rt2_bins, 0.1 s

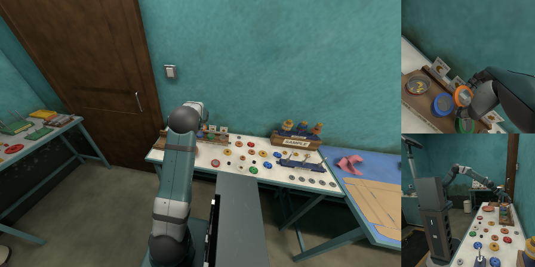R 87 -688 915, 1 -13 -99, 1 -99 13, 51, tips 15 13 124, 21 80 125, 4 78 125. Base. Head -79 39. Camera -44 89 1497, 14 -76 -63, -98 -19 0

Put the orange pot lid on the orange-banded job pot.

0 109 130 128 126 129 121 160 128 128 128 128 128 128 128 128 128 128 128 128 128 128
